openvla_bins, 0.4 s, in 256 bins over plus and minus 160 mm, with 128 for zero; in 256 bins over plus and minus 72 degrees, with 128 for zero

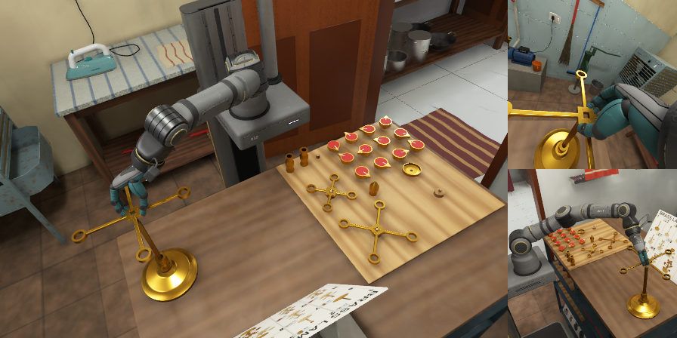R -261 91 731, 6 90 44, -99 -1 16, 27, tips 13 19 104, 18 60 105, 4 58 105. Base. Camera 830, -12 -69 -71

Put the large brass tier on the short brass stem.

131 142 143 128 128 128 39 128 128 128 128 128 128 128 128 128 128 128 128
